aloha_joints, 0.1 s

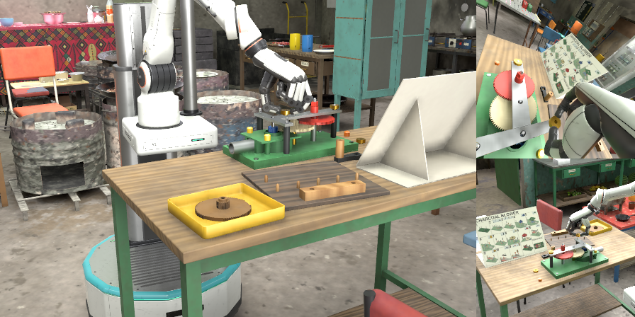R joints -13 13 101 23 50 -78, 614 240 112, -1 0 -100, 57 82 0, 11, tips 25 43 154, 25 87 157, 9 64 89, -14 60 79, -31 59 72. Torso joints 405. Base. Camera 1936 -417 440, -89 34 -29, 36 93 -1
[-0.231, 0.232, 1.763, 0.410, 0.874, -1.356, 0.08, 0.025, 0.043, 0.154, 0.025, 0.087, 0.157, 0.009, 0.064, 0.089, -0.014, 0.060, 0.079, -0.031, 0.059, 0.072, 0.405, 0.000, 0.000, 0.000]

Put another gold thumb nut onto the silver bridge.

[-0.232, 0.236, 1.758, 0.406, 0.876, -1.351, 0.00, 0.025, 0.050, 0.152, 0.026, 0.080, 0.154, 0.009, 0.064, 0.089, -0.014, 0.061, 0.079, -0.030, 0.059, 0.073, 0.405, 0.000, 0.000, 0.000]
